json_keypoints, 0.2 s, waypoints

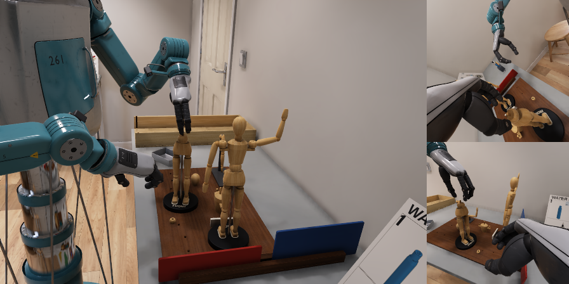R 344 -133 983, -19 54 -82, 94 34 0, 33, tips 15 23 125, 24 71 126, 6 71 125. L 392 96 1047, 15 6 -99, -37 93 1, 41, tips 15 -19 125, 24 -75 126, 6 -75 125. Base. Camera 585 -727 1333, -12 92 -36, 99 15 6
{"right": {"points": [367.4, -197.6, 1081.2, 319.3, -142.1, 982.7, 369.3, -124.1, 982.7], "thumb": [14.6, 22.6, 124.8], "index": [24.2, 70.8, 125.7], "middle": [6.5, 70.7, 125.3]}, "left": {"points": [374.2, 88.1, 1165.3, 380.2, 124.3, 1047.0, 403.1, 67.4, 1046.6], "thumb": [14.9, -18.7, 124.7], "index": [24.1, -74.8, 125.5], "middle": [6.1, -75.1, 125.3]}, "base": [0.0, 0.0, 0.000]}

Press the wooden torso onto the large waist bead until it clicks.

{"right": {"points": [367.7, -197.7, 1080.7, 319.3, -142.2, 982.3, 369.7, -124.1, 982.3], "thumb": [14.8, 22.2, 124.8], "index": [24.2, 70.6, 125.7], "middle": [6.4, 70.9, 125.3]}, "left": {"points": [398.2, 71.5, 1171.9, 397.7, 114.9, 1055.0, 431.9, 56.8, 1052.8], "thumb": [14.9, -15.4, 124.7], "index": [23.4, -77.8, 125.5], "middle": [6.1, -78.1, 125.3]}}
